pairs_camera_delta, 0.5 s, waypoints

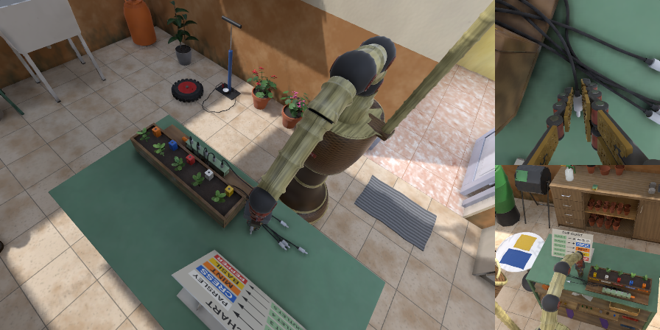R 23 232 915, -8 47 88, 97 23 -4, 12. Base. Camera 920, 9 -54 -84

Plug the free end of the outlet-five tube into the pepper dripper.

position x=+24 y=-85 z=-68 rotation rx=-12.4 ry=+11.9 rz=+18.7 grip=-12 | base forward=+0 left=+0 turn_left=+0.0
